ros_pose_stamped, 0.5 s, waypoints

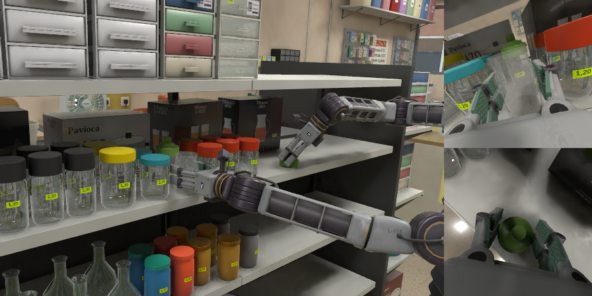R 652 -296 1118, 60 -9 -79, -15 -99 0, 67. L 920 81 1138, 79 -61 -1, -61 -79 0, 64. Camera 652 1107 1435, 16 -96 -21, -98 -17 4
right_pose: {position: {x: 0.6523, y: -0.2964, z: 1.1180}, orientation: {x: 0.944, y: -0.074, z: 0.320, w: 0.023}}
right_gripper: {position: 0.0665}
left_pose: {position: {x: 0.9200, y: 0.0807, z: 1.1379}, orientation: {x: 0.673, y: -0.228, z: 0.667, w: 0.225}}
left_gripper: {position: 0.0638}

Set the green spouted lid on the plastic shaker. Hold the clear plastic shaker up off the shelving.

right_pose: {position: {x: 0.6495, y: -0.2830, z: 1.1319}, orientation: {x: 0.944, y: -0.053, z: 0.324, w: 0.016}}
right_gripper: {position: 0.0558}
left_pose: {position: {x: 0.9088, y: 0.0910, z: 1.1464}, orientation: {x: 0.671, y: -0.226, z: 0.669, w: 0.225}}
left_gripper: {position: 0.0578}
